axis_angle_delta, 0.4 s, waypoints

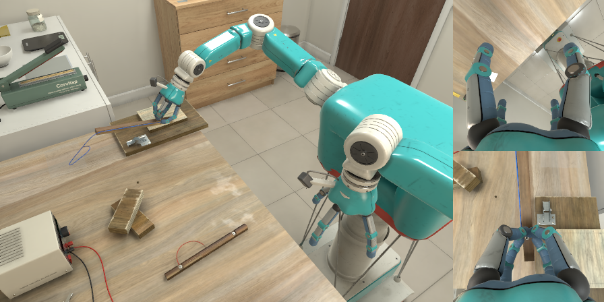R 551 -537 138, 66 0 -76, -53 -71 -46, 9, tips 0 -6 120, 3 0 119, 0 17 122, -19 0 122. L 418 149 255, 0 1 -100, 0 -100 -1, 126, tips 0 73 123, 73 0 123, 0 -73 123, -73 0 123. Camera 805 364 797, -37 -64 -67, -86 51 -1

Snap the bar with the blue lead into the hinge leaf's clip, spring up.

right position: 10.7 -5.1 -3.8; rotation: 0.07 -0.08 0.99 2.8; gripper: 0.0; thumb: 0.0 2.1 -1.7; index: -2.8 0.0 -2.7; middle: -0.3 -3.4 -2.6; ring: 3.8 -0.2 -3.0
left position: 0.1 0.0 0.0
